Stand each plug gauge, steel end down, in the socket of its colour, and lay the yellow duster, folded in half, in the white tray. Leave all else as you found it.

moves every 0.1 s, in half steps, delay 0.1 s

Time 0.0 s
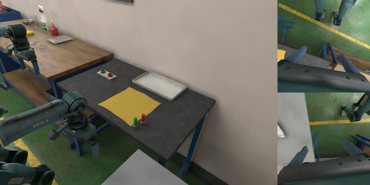C534 R454642359501600500413501549110e398585308 L357622468501600500413500549110e292583503

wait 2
R501502508500504500500
R502506520502508501500e516510506
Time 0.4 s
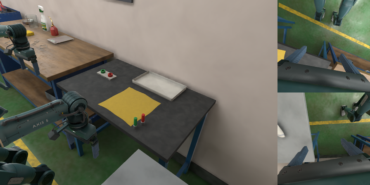C534 R454642359501600500414501550110e399585308 L357622468501600500413500549110e292583503

R503510534502512504500e528518510
R504514545503516505500e539524516
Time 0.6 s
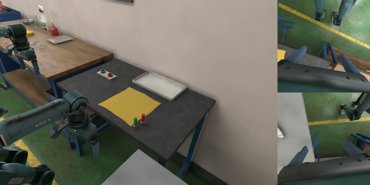C534 R455643362500600501415500553110e400586309 L357622468501600500413500549110e292583503

R504516558502522507500e548530521
R501516571502526507500e554536526
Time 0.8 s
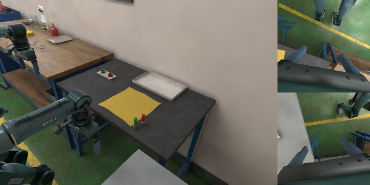C534 R455645367498600502419497558110e404589310 L357622468501600500413500549110e292583502

R500514582502528507500e560534537
R498510591502530507500e566534549
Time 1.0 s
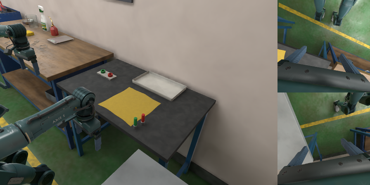C534 R455646375495600503425495566110e409592313 L357622468501600500413500549110e292583503

R495508597499534507500e567532555
R490504603498536506500e569532567
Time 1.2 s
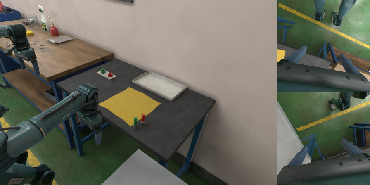C534 R455647385493600504433492574110e416596318 L357622468501600500413500549110e292583503

R485498607496536505500e567530573
R480492610496536502500e562526579
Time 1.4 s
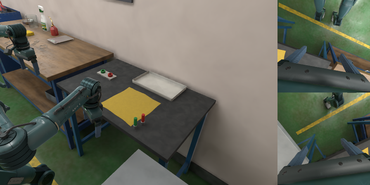C534 R454648396491600504444492583110e423599325 L357622468501600501413500549110e292583503

R477486607494536501500
R470482602494536498500
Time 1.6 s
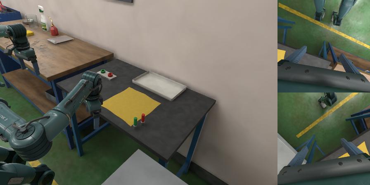C534 R451647407491600503455493589110e430602333 L357622468501600500413500549110e292583502

R469478598495534496500
R466476591497532495500e532500583 Le500500500
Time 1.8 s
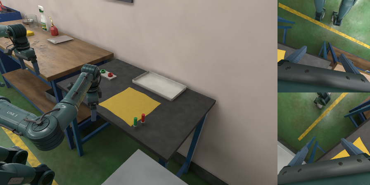C534 R448645418492600502467496594110e436603343 L358622468501600500413500549110e292583502

R467476581497530495500e526494578
R467474569498528493500e517490571
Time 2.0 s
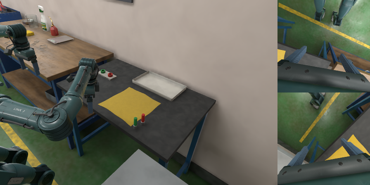C534 R444642428494600501478497598110e439604352 L358622468501600500413500549110e292583502

R469478560498526493500
R473480548498520493500
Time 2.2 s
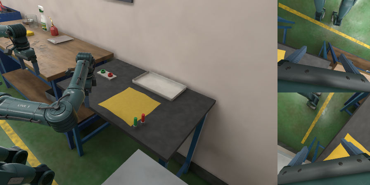C534 R441639435496600501488499599110e441603360 L357622468501600500413500549110e292583502

R478484536499516494500
R484488526501510496500
